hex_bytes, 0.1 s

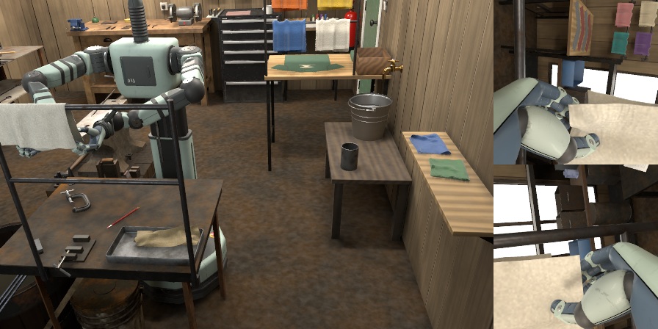R -701 525 1187, 21 -49 -84, -54 66 -52, 29, tips 13 20 104, 17 60 105, 4 62 105, -11 60 102. L -539 517 1173, -54 -50 -68, -25 -68 69, 26, tips 13 -22 104, 17 -60 105, 4 -61 105, -10 -60 102. Base. Camera 1724, -2 47 88, 100 4 0

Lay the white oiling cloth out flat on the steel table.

8077FF802800800800C5F8018827E38007BA7F28007C57F38007D8800800800800800800800BD980479B7E380082B7FC8008187FC80081E800800800800
